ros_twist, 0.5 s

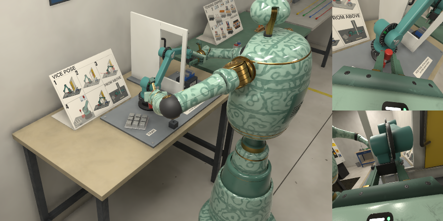R 549 -127 1029, -3 100 7, 100 3 0, 42. L 489 238 998, 65 -62 -44, -70 -72 -1, 20. Base. Camera -553 1464 2013, 51 -65 -57, -77 -63 4

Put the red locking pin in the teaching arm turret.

right_twist: {linear: {x: 0.000, y: 0.000, z: 0.000}, angular: {x: 0.00, y: 0.00, z: 0.00}}
right_gripper: {position: 0.032}
left_twist: {linear: {x: 0.020, y: -0.005, z: -0.012}, angular: {x: -0.01, y: -0.02, z: -0.01}}
left_gripper: {position: 0.000}
cmd_vel: {linear: {x: 0.000, y: 0.000}, angular: {z: 0.000}}
